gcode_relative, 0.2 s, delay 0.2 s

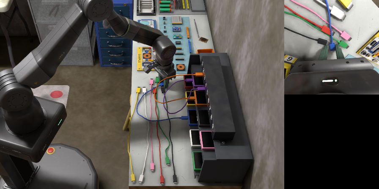R 519 412 14, 1 5 -100, -81 59 2, 25. Camera 757 -610 1158, -21 62 -76, 95 32 0

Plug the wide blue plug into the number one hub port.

G91 G1 X0.0 Y0.0 Z0.0 A0.0 B0.0 C0.0 S0.2
